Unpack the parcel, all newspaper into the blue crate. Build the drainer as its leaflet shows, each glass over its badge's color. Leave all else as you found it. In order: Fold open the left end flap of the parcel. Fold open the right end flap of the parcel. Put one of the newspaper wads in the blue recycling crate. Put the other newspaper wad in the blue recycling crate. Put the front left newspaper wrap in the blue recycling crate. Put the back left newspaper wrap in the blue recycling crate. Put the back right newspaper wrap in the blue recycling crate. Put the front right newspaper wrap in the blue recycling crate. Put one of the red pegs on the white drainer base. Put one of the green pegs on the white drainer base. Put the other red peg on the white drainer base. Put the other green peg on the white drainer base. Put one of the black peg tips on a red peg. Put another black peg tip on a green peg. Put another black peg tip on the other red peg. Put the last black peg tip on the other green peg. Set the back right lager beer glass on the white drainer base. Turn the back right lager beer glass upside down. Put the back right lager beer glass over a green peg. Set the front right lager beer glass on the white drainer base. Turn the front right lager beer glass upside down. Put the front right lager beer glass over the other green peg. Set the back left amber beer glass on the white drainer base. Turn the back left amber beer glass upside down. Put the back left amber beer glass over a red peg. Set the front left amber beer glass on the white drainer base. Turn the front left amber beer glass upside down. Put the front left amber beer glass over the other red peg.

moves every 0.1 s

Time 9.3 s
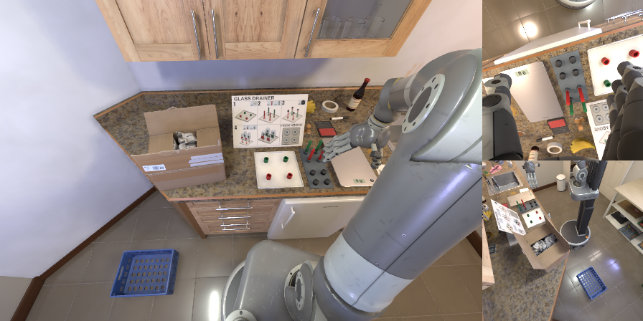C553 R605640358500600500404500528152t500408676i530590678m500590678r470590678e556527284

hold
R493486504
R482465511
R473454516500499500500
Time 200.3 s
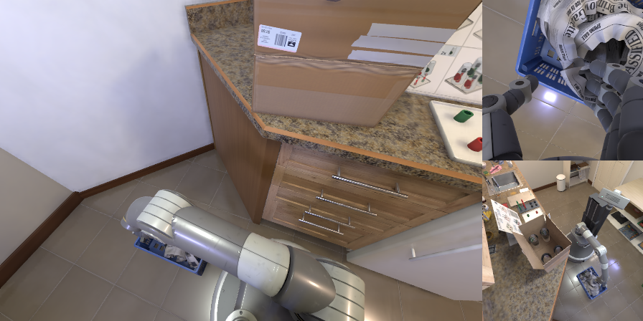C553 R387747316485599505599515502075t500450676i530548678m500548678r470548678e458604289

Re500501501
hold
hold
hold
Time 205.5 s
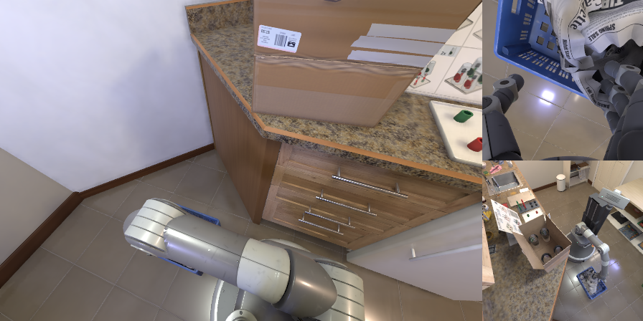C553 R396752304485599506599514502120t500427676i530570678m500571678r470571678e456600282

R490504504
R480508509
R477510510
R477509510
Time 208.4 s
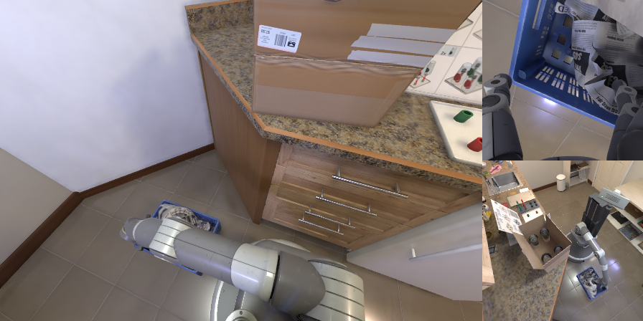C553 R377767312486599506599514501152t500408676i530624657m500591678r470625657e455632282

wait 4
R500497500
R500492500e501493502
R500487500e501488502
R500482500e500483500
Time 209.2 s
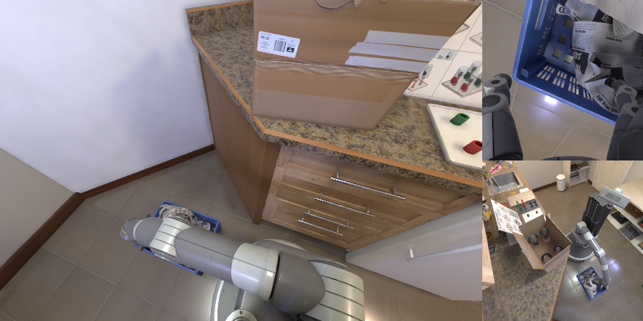C553 R377767312486599506599514501152t500408676i530624657m500591678r470625657e455632283

R500479500e500478500
R499474500e499474500
R501479500e499479500
R501482500e500482500
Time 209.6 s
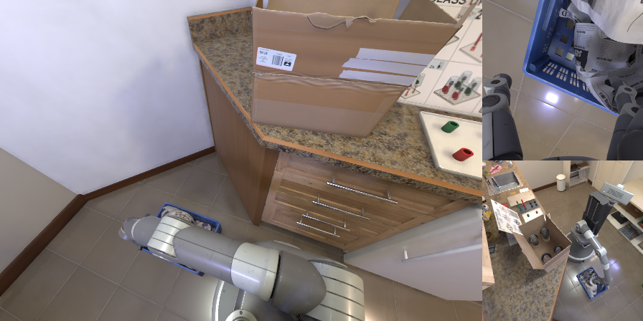C553 R377765312485599506599514501152t500408676i530624657m500591678r470625657e455629283

R500482500e501482500
R500481500e500482500
R500481500e501481500
R500482500e501482500
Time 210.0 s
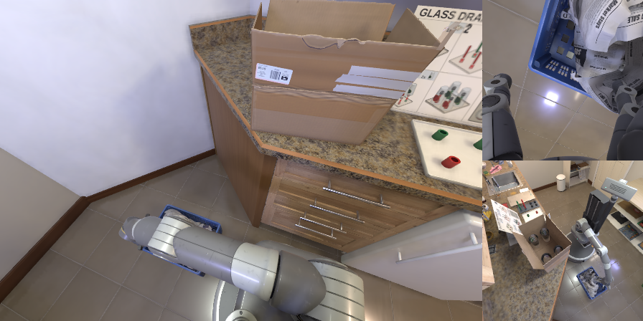C553 R377765312486599506599514501152t500408676i530624657m500591678r470625657e455630283

R500480500e500480500
R501482500e500482500
R500481500e500482499
R500480500e500481499
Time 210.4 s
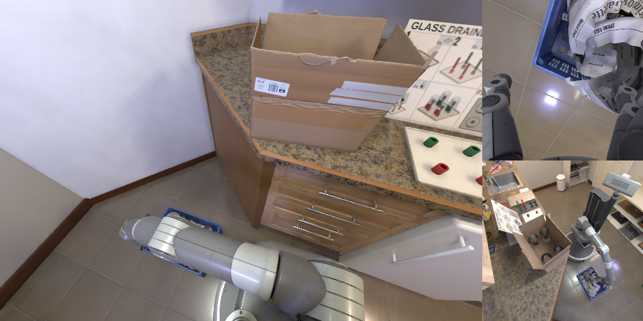C553 R377765312486599506599514501152t500408676i530624657m500591678r470625657e455630283

R500478499e500478500
R500479500e500479500
R500481500e500481500
R500483500e501483500
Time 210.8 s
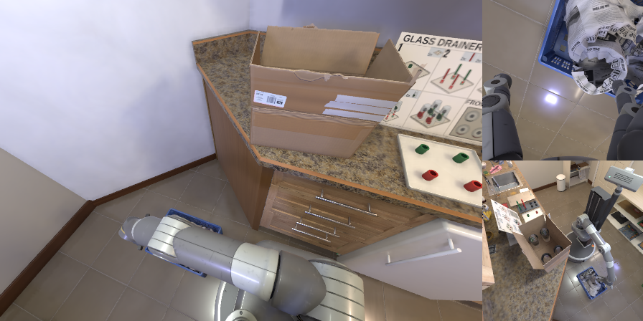C553 R377765312486599506599514501152t500408676i530624657m500591678r470625657e455629283

R500481500e500482500
R500480500e501480500
R501481500e500481500
R501485500e501485500
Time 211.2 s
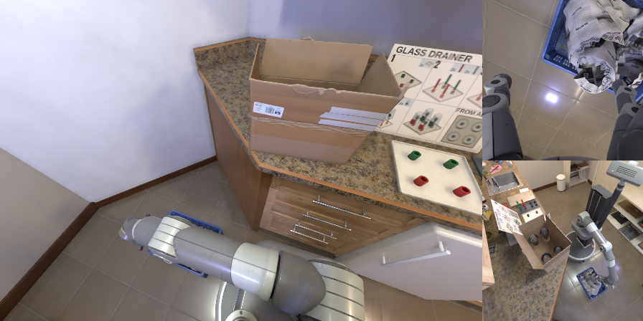C553 R377766312486599506599514501152t500408676i530624657m500591678r470625657e455630283

R500490500e501491500
R500495500
hold
hold
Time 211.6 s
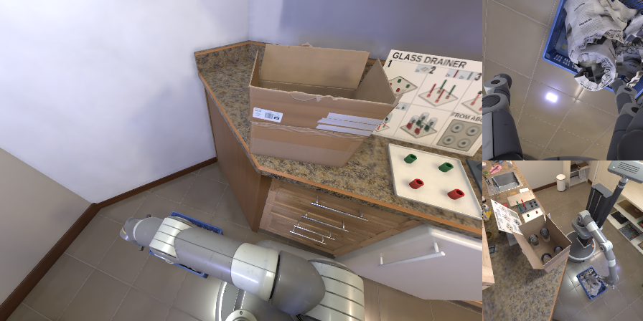C553 R377767312486599506599514501152t500408676i530624657m500591678r470625657e455631283

hold
hold
hold
hold
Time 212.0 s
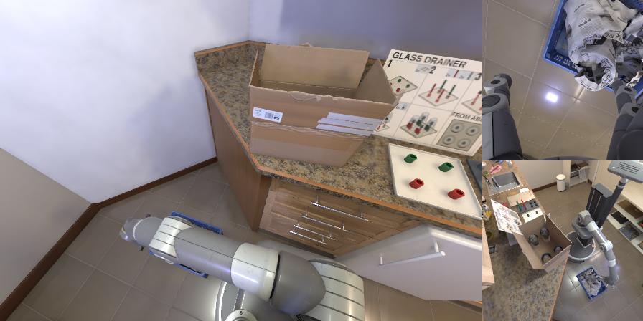C553 R377767312486599506599514501152t500408676i530624657m500591678r470625657e455631283

hold
hold
hold
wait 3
Ri500496504r500495504
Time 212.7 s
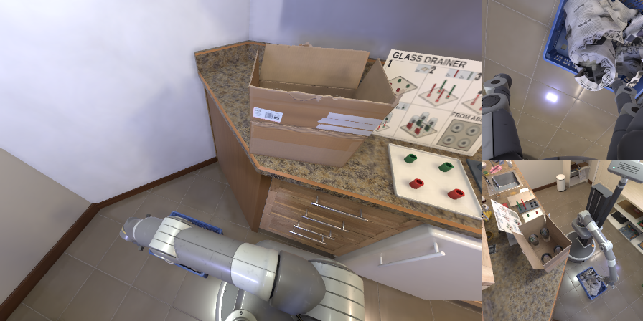C553 R377767312486599506599514501152t500408676i530624657m500591678r470625657e455631283

Ri500485512r500485511
Ri500477516r500475517
Ri500474516r500472516
Ri500478511r500479511
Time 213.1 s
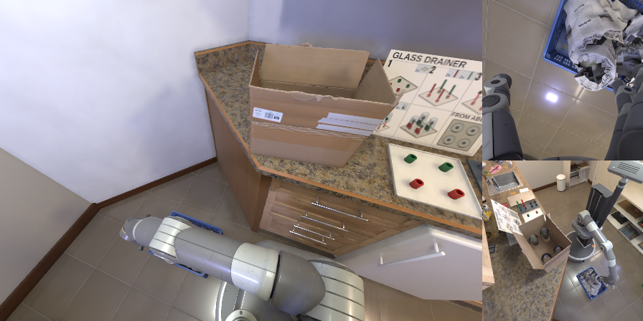C553 R377767312486599506599514501152t500408676i530604672m500591678r470602673e455631283

hold
hold
Ri500498501
hold
R500498500e501498500
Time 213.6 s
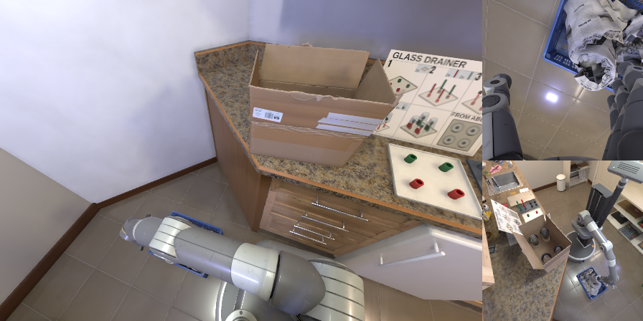C553 R377767312486599506599514501152t500407676i530591678m500591678r470591678e455631283

R500495500e500496499
R500491500e500492500
R500488500e500488500
R500485500e500485500
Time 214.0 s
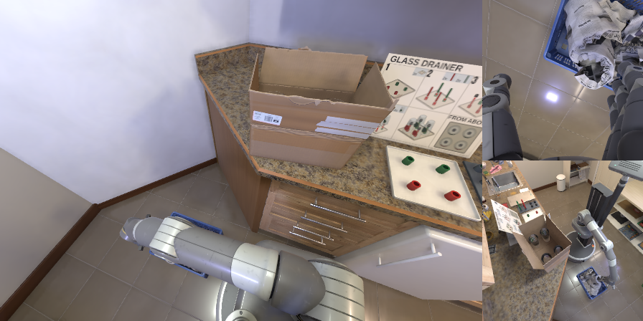C553 R377767312486599506599514501152t500407676i530591678m500591678r470591678e455631283

R500482500e500482500
R500479500e500479500
R501476500e500476500
R501476500e500476500
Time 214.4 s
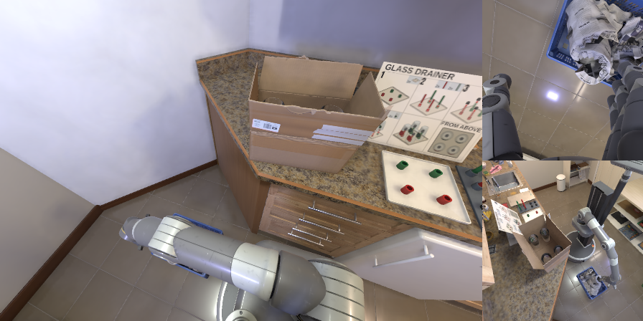C553 R377765312486599506599514501152t500407676i530590678m500591678r470591678e455630283

R500477500e500477500
R500483500e501483500
R500482500e500483500
R500481500e500482500
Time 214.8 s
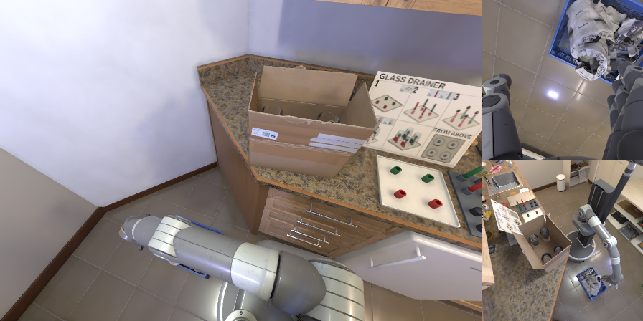C553 R377765312486599506599514501152t500407676i530590678m500591678r470591678e455630283

R500480499e500480500
R501482499e500482500
R500481500e501481500
R500479500e500480500
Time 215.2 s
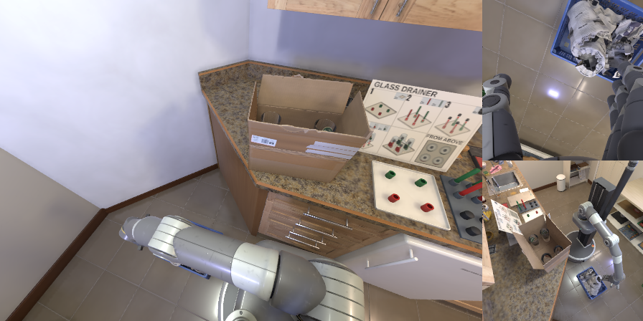C553 R377766312486599506599514501152t500407676i530590678m500591678r470591678e455630283

R500480500e500480499
R500480500e500480500
R501481500e500481500
R500479500e500479500
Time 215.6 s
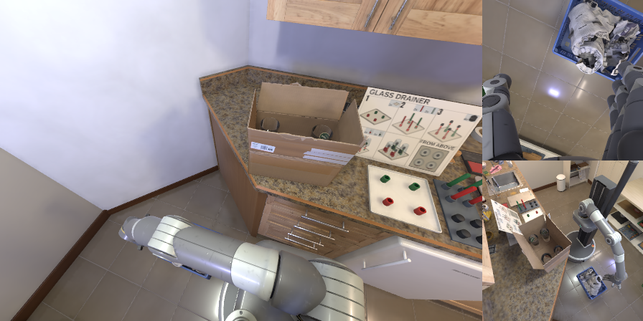C553 R377765312486599506599514501152t500407676i530590678m500591678r470591678e455630283

R500483500e501483500
R500483500e500484500
R500482500e501482500
R500479500e500479500
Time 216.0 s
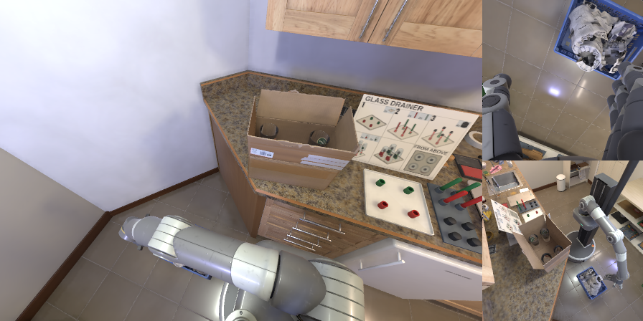C553 R377765312486599506599514501152t500407676i530590678m500591678r470591678e455630283

R501482500e500482500
R500481500e500481500
R500484500e501484500
R500482500e500483499
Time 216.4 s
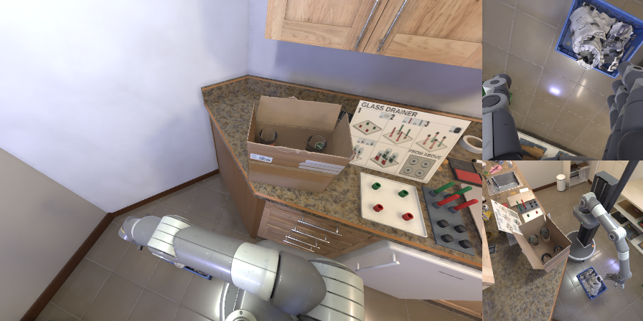C553 R377765312486599506599514501152t500407676i530590678m500591678r470591678e455630283

R501481500e500481500
R500480500e500480500
R501482500e500482500
R500481500e500482500
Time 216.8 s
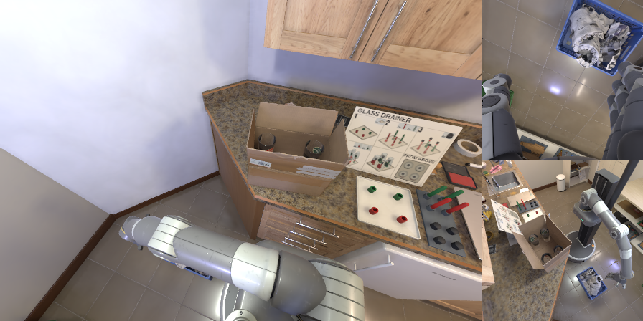C553 R377765312486599506599514501152t500407676i530590678m500591678r470591678e455629283

R500479500e500480500
R500478500e500478500
R500482500e500482500
R500484500e500485500
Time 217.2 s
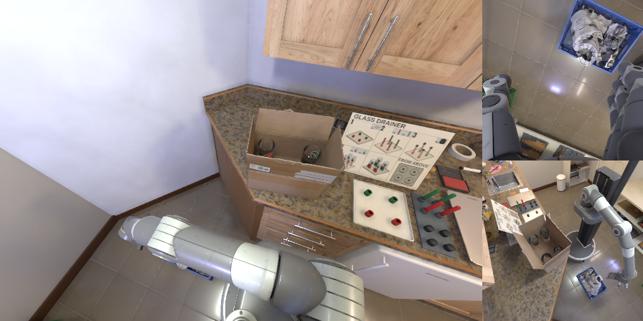C553 R377765312486599506599514501152t500407676i530590678m500591678r470591678e455629283

R500483500e501483500
R500480500e500481500
R501480499e500480500
R500480499e500480499
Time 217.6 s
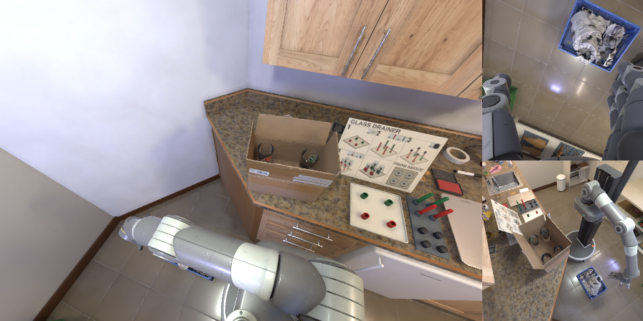C553 R377765312486599506599514501152t500407676i530590678m500591678r470591678e455630283

R500480500e500480500
R501482500e500482500
R501482500e500482500
R500482500e500483500
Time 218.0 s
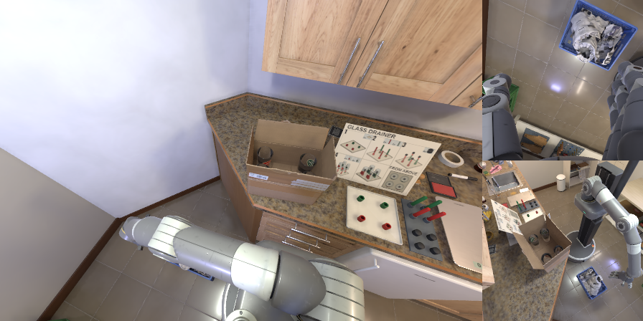C553 R377765312486599506599514501152t500407676i530590678m500591678r470591678e455630283

R500485500e501486500
R500488500e501490500
R500491500
R500495500e500495500
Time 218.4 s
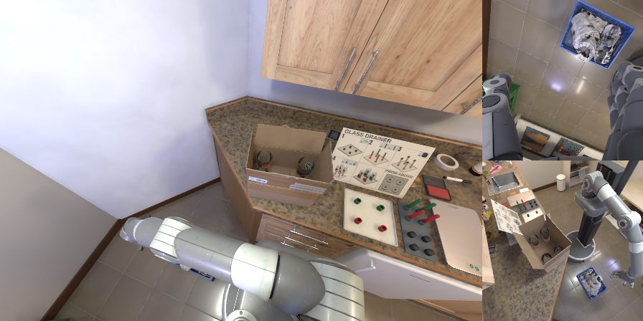C553 R377767312486599506599514501152t500407676i530590678m500591678r470591678e455632283

hold
hold
R500499500
hold
hold
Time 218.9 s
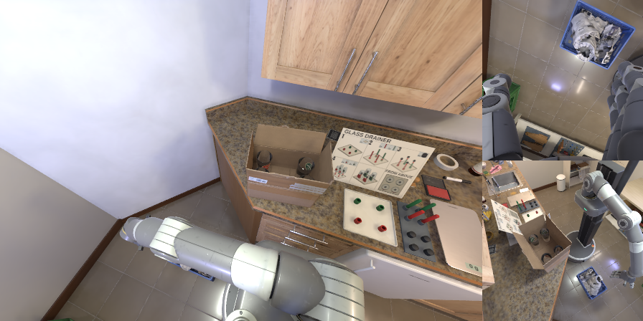C553 R377767312486599506599514501152t500407676i530590678m500591678r470591678e455632283

R503476499501495500500t500507500i500493500m500494500r500493500
R506452498501491500500t500513500i500487500m500487500r500487500
R507439498501489500500t500512500i500488500m500488500r500488500
R509439497502488500500t500510500i500489500m500489500r500489500
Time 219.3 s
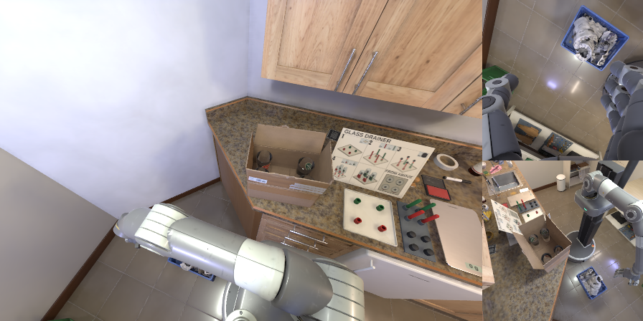C553 R379747311484599506598515515135t500419676i530578678m500578678r470578678e455612284

R510437498502488499500t500507500i500488500m500489500r500488500
R513438499501489498500t500507500i500488500m500488500r500488500
R517440502501489499500t500506500i500488500m500489500r500489500
R520441504502488499500t500507499i500488500m500488500r500488500e524446506
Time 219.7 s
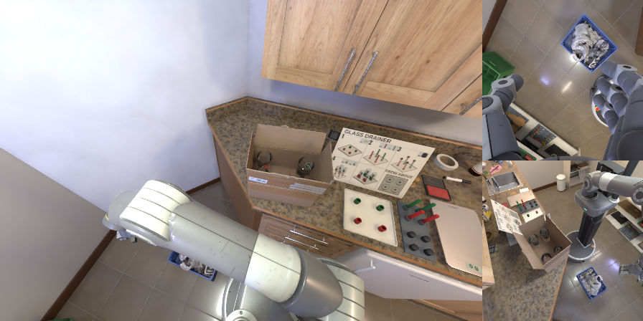C553 R386720311482598506593515533114t500427677i530563678m500565678r470564678e461584284

R524443505503488499500t500507499i500488500m500488500r500488500
R528445507503488499500t500508499i500488500m500488500r500488500
R532447509503488498500t500509500i500488500m500488500r500488500
R535449512503488498500t500510500i500488500m500488500r500488500
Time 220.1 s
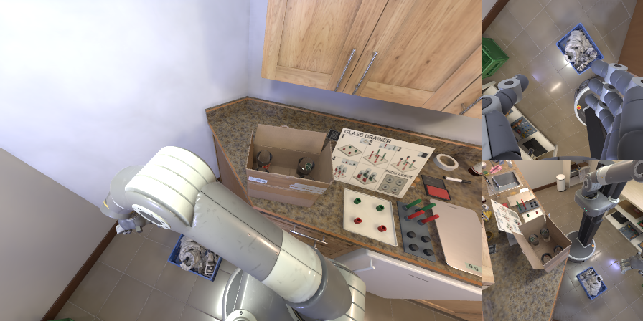C553 R398696315481598508586512550091t500436676i530549678m500550678r470550678e475561285

R539454515503488499500t500511500i500488500m500488500r500488500
R541457518503488499500t500512500i500488500m500488500r500488500
R543461521504489498500t500511500i500488500m500488500r500488500
R545464523505489497500t500512500i500488500m500488500r500488500
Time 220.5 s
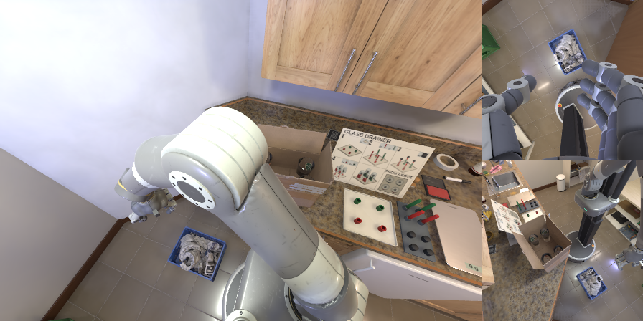C553 R416678323480597511575507566065t500448676i530535678m500536678r470536678e493545286

R546467524506489496500t500512500i500495500m500494500r500495500
R547470526507489496500t500512500i500495500m500495500r500495500
R548473528508489496500t500512500i500497500m500496500r500496500
R550474530508489496500t500512500
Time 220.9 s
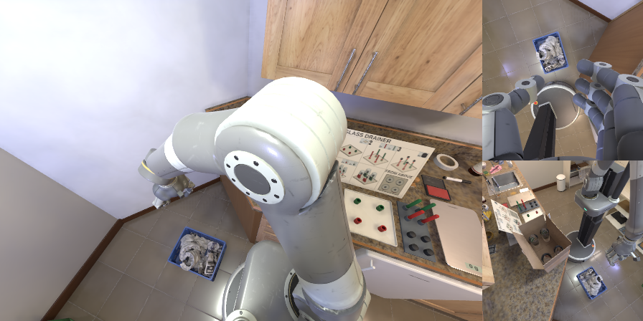C553 R437665335482596519563496578045t500461676i530529678m500529678r470529678e510534282

R550475531508489496500t500501500m500499500r500499500
R550476531508489496500t500506498i500496499m500496499r500496499
R550476531508489497500t500505500i500499500m500499500r500499500
R550477530508489497500t500505500
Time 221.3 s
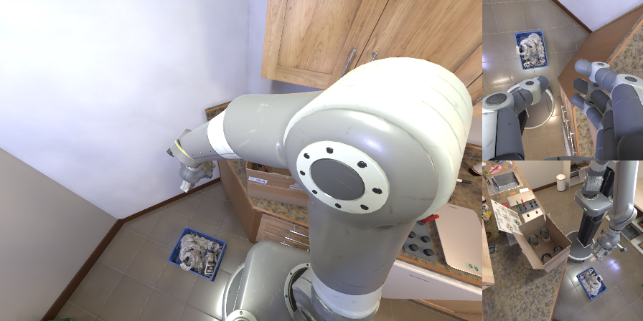C553 R459654349482594528548483586036t500467675i530526678m500527678r470526678e525527277

R551478529508489496500t500504500i500501500r500501500
R552480528507489496500i500499500m500498500r500499500
R552482527507490497500t500501500i500501500m500501500r500501500
R553485525508490497500m500501500
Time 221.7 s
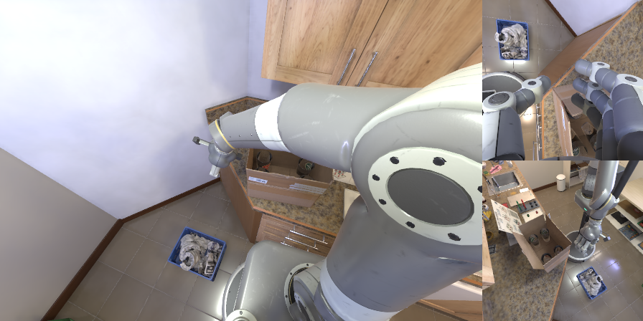C553 R482646361481591536532471590034t500470675i530527678m500527678r470527678e537523271

R555487523506489495500
R556490521503489492500
R557493520501490490500
R558495518501490489500
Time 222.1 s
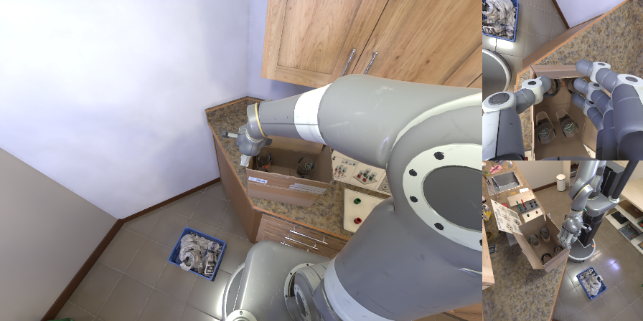C553 R507642371485592537513464593035t500470676i530527678m500528678r470528678e542522267

R559497516501490488500
R560500513501490488500
R560502511500490489500
R561503508500490489500
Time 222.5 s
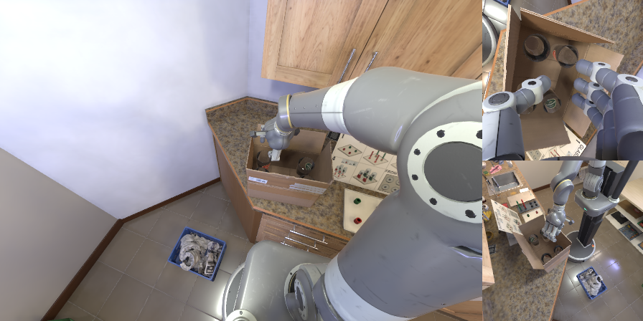C553 R534642376495593537492463593035t500470676i530528678m500528678r470528678e545523269

R561503505500490489500
R561503501500490489500
R561503498499490490500
R560504496497490491500
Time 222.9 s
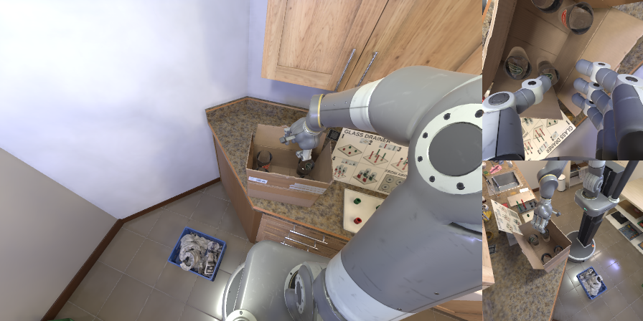C553 R561643377503593535472467590035t500470676i530528678m500528678r470528678e548523271

R560504493495490492500
R561504490495490493500
R560505487495489493500
R560505485495489492500
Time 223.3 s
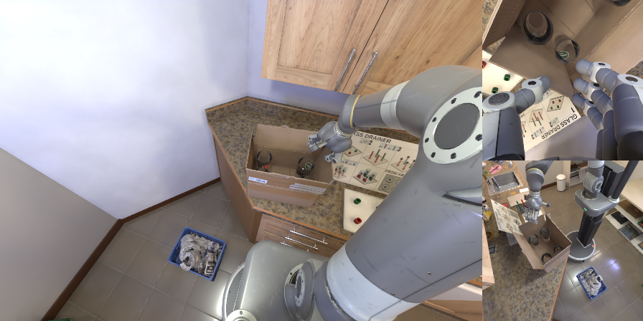C553 R588645372507595529454477586035t500470676i530528678m500528678r470528678e553524274

R559506484495490492500
R559508483495490492500
R559511482495489493500
R559512482495489495500
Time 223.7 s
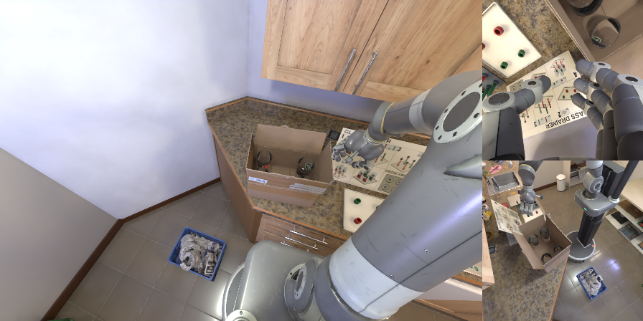C553 R615650364513596524438489578035t500470676i530528678m500528678r470528678e560526279

R559513482495489497500
R558515482495488498500
R558517482494488499500
R557518482494488500500
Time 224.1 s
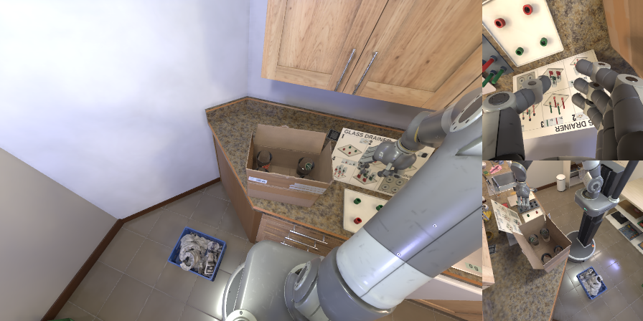C553 R640656356510598517425496566035t500470676i530528678m500528678r470528678e574531286

R557520481495489500500
R556521481495489499500
R556520481495488499500
R555520481495488500500
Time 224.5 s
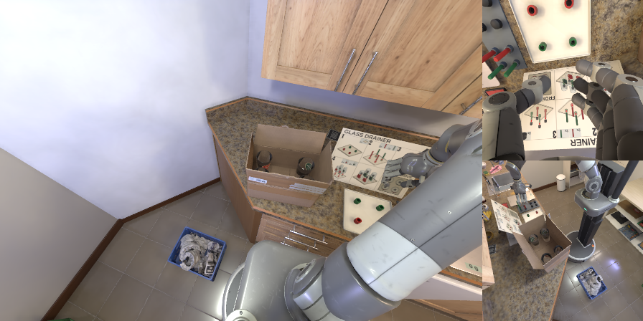C553 R666665348507599511414501551035t500470676i530528678m500528678r470528678e592541290

R554522482495489500500
R554524482495489499500
R552525483495489499500
R549526484496491500500
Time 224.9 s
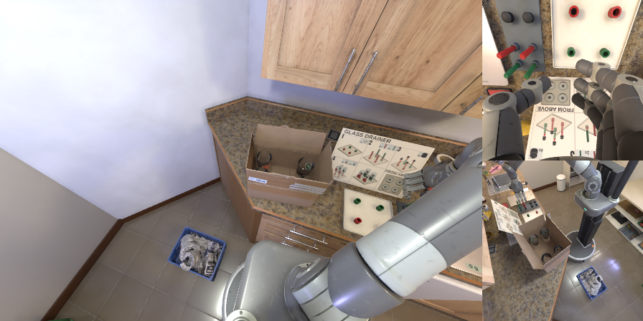C553 R689676340505600504406503535035t500470676i530528678m500528678r470528678e610557293

R545529485497495501500
R542533486498499502500
R539535487498500502500
R536536488499500502500
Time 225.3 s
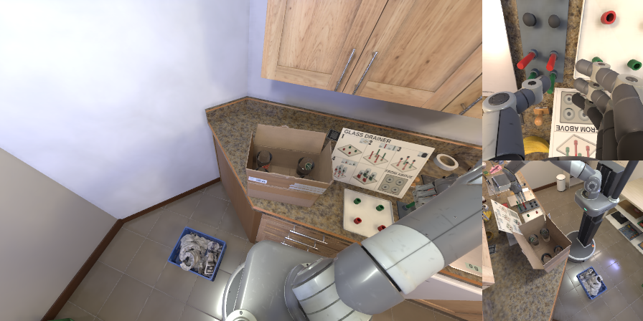C553 R707691333501600500405500532035t500470676i530528678m500528678r470528678e625578293

R524526493499500501500
R510511497
hold
hold
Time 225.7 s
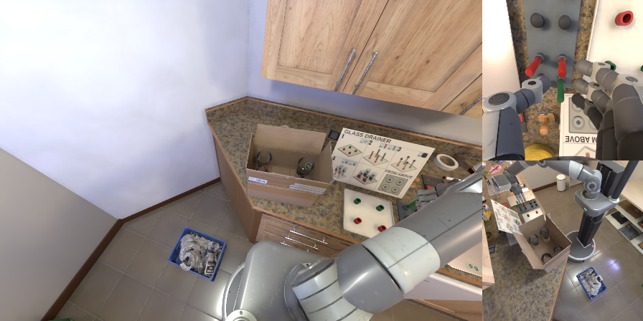C553 R712696332500600499405500532035t500470676i530528678m500528678r470528678e630589293

hold
hold
hold
R500500501
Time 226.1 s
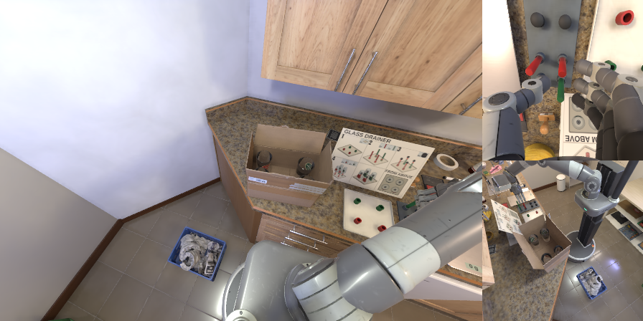C553 R712696332500600500405500532035t500470676i530528678m500528678r470528678e629589293

R501500501
R501500500
hold
hold
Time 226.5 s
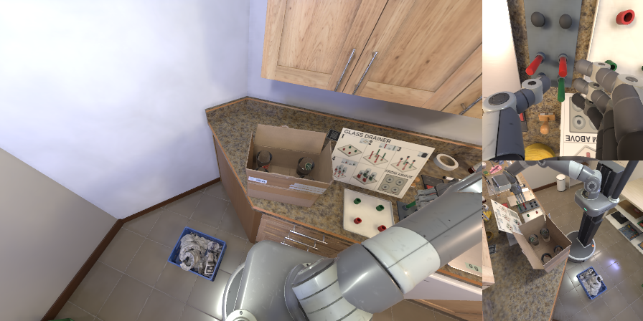C553 R712696332500600499405500532035t500470676i530528678m500528678r470528678e629589293

R500510499
R500520498
R499525498
R499522498
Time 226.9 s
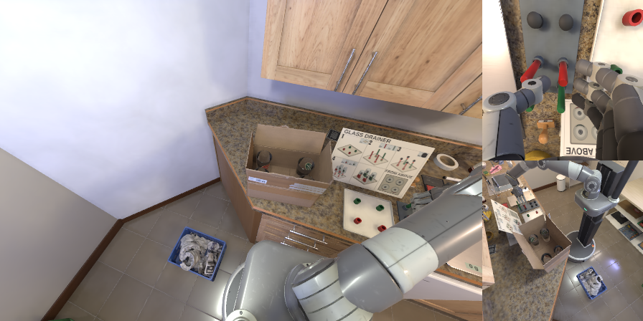C553 R712704331500600499405500532035t500470676i530528678m500528678r470528678e630593293

R499513499
hold
hold
Rt500503500i500496500m500496500r500496500
Rt500511500i500489500m500489500r500489500
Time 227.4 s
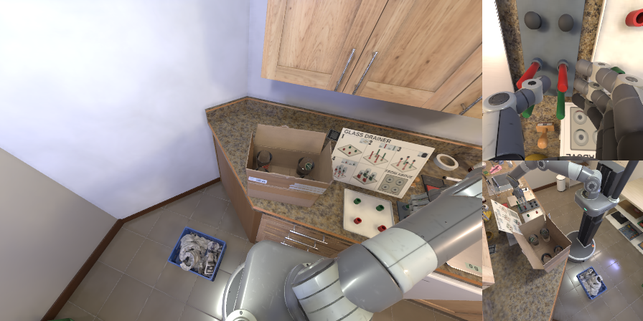C553 R712706331500600499405500533034t500470676i530527678m500527678r470527678e631595293

Rt500508500i500493500m500493500r500493500
Rt500503499i500499499m500498499r500499499
Rt500502500i500497500m500497500r500497500
Rt500501500i500499500m500499500r500499500
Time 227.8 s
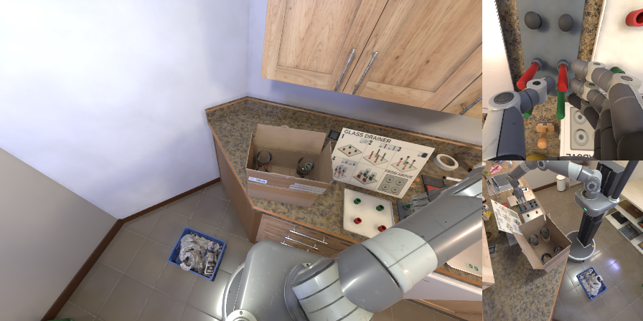C553 R712706331500600499405500532019t500477675i530520678m500520678r470520678e631595293

Rt500503500i500498500m500498500r500497500
Rt500502500i500498500m500497500r500497500
Rt500501500i500499500m500499500r500499500
Rt500501500i500499500m500498500r500499500
Rt500499500
Rt500502500i500499500r500499500
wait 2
Ri500499500m500498500r500499500
